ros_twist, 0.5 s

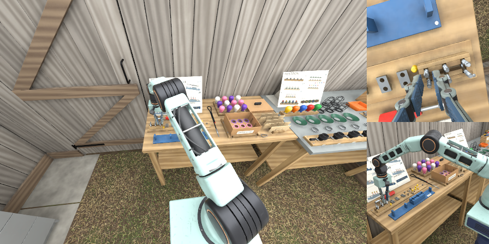R 645 228 64, 1 1 -100, 2 100 1, 20. Base. Camera 0 126 725, 68 -8 -73, -12 -99 0

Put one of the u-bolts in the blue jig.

twist: {linear: {x: 0.000, y: 0.000, z: -0.001}, angular: {x: 0.00, y: 0.00, z: 0.00}}
gripper: {position: 0.000}
cmd_vel: {linear: {x: 0.000, y: 0.000}, angular: {z: 0.000}}
